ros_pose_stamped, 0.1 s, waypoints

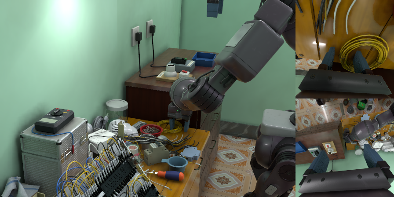R 455 61 510, 0 0 -100, 0 100 0, 94. L 564 67 15, 0 0 -100, 100 0 0, 52. Camera 209 1521 720, 30 -88 -36, -94 -33 2
right_pose: {position: {x: 0.4551, y: 0.0610, z: 0.5096}, orientation: {x: 0.000, y: -1.000, z: 0.000, w: 0.000}}
right_gripper: {position: 0.0940}
left_pose: {position: {x: 0.5644, y: 0.0666, z: 0.0150}, orientation: {x: -0.706, y: -0.709, z: 0.002, w: 0.001}}
left_gripper: {position: 0.0519}

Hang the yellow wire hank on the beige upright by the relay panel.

left_pose: {position: {x: 0.5639, y: 0.0669, z: 0.0155}, orientation: {x: -0.704, y: -0.710, z: -0.001, w: 0.002}}
left_gripper: {position: 0.0119}
